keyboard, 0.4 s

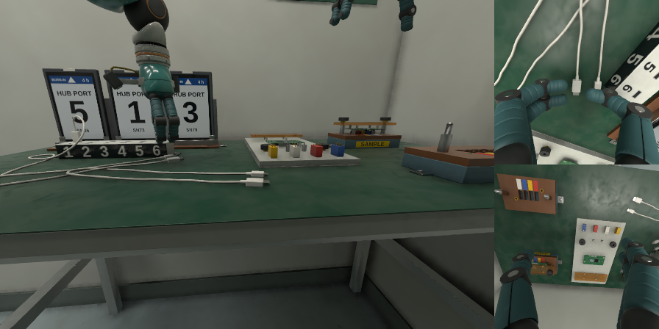R 231 -170 391, 0 100 0, -97 0 -24, 126, tips 0 -75 146, 12 74 147, -12 74 147. L -177 57 394, 1 100 1, -56 0 83, 24, tips 0 21 130, 12 -20 130, -12 -21 130. Base. Camera 103, 0 26 97, 100 0 0

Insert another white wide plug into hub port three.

L> d4 f22 w4 i3 e1 j2
